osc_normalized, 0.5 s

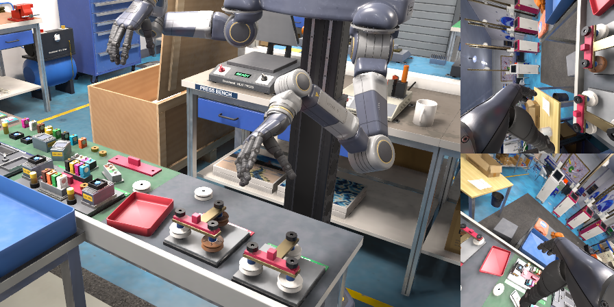R 480 -290 426, 0 0 -100, 100 0 0, 96, tips 15 -12 123, 21 106 124, 4 106 125, -13 107 122, -28 104 102. L 586 173 253, 42 54 -73, -83 56 -5, 96, tips 15 12 123, 21 -106 124, 4 -106 125, -13 -107 122, -28 -104 102. Base. Camera 1419 593 746, -77 -48 -43, -54 84 3

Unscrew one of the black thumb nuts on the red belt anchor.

[0.000, 0.000, 0.000, 0.000, 0.000, 0.000, -1.00, 0.000, 0.000, 0.000, 0.000, 0.000, 0.000, 0.000, 0.000, 0.000, 0.000, 0.000, 0.000, 0.000, 0.000, 0.000, -0.254, 0.063, -0.302, -0.486, 0.369, -0.009, -1.00, 0.000, 0.000, 0.000, 0.000, 0.000, 0.000, 0.000, 0.000, 0.000, 0.000, 0.000, 0.000, 0.000, 0.000, 0.000, 0.000, 0.000, 0.000]
